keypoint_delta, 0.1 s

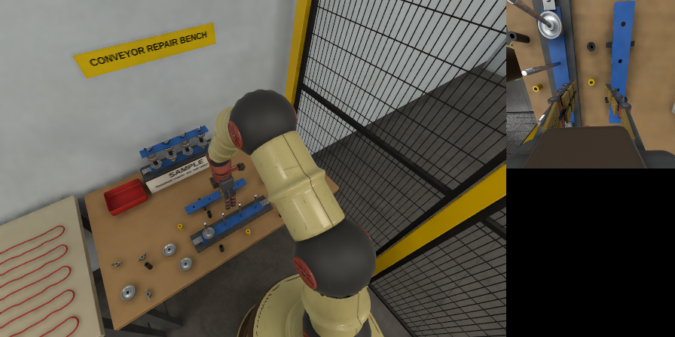R -112 857 511, 0 100 -1, -55 1 84, 60. Base. Camera 937, 0 79 62, 100 0 0

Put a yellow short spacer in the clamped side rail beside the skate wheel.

R500511499485500526515498479 B500500500
